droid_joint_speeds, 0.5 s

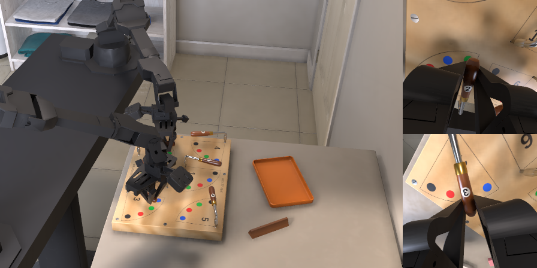R joints 35 24 94 1 62 58, 420 -216 33, -1 0 -100, 39 92 0, 12. L joints 54 47 54 0 74 -110, 397 8 25, 5 -7 -100, 27 -96 8, 11. Camera 742 -1190 1034, -16 78 -61, 97 22 3

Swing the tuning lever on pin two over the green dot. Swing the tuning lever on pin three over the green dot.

[0.01, 0.03, -0.05, 0.00, 0.02, -0.08, 0.86, 0.01, 0.02, -0.04, 0.00, -0.04, -0.15, 0.87]
